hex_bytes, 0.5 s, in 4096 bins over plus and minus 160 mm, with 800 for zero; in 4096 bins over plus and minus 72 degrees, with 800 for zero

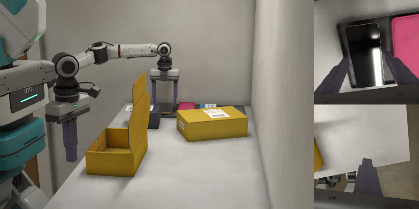R -243 475 1126, 0 100 0, -49 0 -87, 0. L 28 571 1971, 0 100 0, 99 0 -11, 84. Base. Camera 1411, 0 28 96, 100 1 0

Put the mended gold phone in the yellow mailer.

800800800800800800FFF8007FC87D80080080064D800800800
